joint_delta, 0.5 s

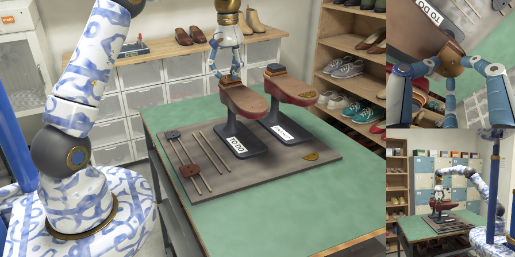R joints -34 35 -12 65 7 80 -76, 544 253 218, 0 1 -100, -16 99 1, 40, tips 0 -28 147, 24 13 147, -25 14 147. Torso joints 531. Base. Camera 153 -591 566, 26 83 -50, 94 -34 -7

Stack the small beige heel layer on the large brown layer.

R500501501503500496500485t500501499i497499498m503498498 B500500500
